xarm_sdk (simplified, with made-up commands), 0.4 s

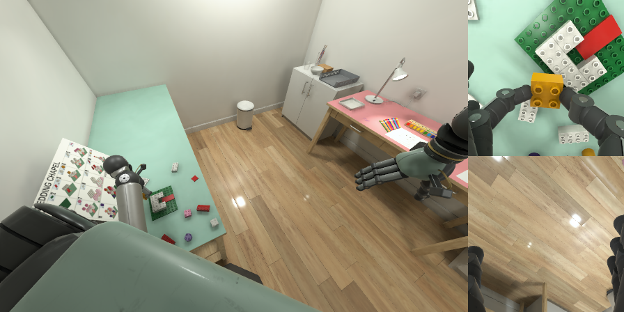R 491 -317 399, 0 0 -100, 0 100 0, 126, tips 0 -75 145, 23 74 147, 0 74 147, -23 74 147. L 313 562 104, 1 1 -100, 4 -100 -1, 25, tips 0 22 144, 23 -77 145, 0 -20 146, -23 -79 145. Base. Head 20 49. Camera 127 27 799, 62 22 -75, 34 -94 0
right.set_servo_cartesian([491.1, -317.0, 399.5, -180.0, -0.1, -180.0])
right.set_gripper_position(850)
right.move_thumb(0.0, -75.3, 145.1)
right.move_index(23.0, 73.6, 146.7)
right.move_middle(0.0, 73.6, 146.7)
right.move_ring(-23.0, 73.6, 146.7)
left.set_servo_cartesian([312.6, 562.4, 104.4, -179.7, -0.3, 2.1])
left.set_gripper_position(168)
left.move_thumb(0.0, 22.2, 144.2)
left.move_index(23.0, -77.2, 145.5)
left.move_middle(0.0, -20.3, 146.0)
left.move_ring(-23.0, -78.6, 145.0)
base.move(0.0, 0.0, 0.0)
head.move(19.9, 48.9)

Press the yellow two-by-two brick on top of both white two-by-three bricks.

right.set_servo_cartesian([491.1, -317.0, 399.5, -180.0, 0.0, -180.0])
left.set_servo_cartesian([314.3, 549.6, 92.5, -179.6, -0.2, 18.7])
left.set_gripper_position(69)
left.move_thumb(0.0, -1.3, 133.7)
left.move_index(23.0, -77.1, 145.5)
left.move_middle(0.0, 15.4, 127.2)
left.move_ring(-23.0, -78.5, 145.1)
base.move(-0.2, 0.0, 0.0)
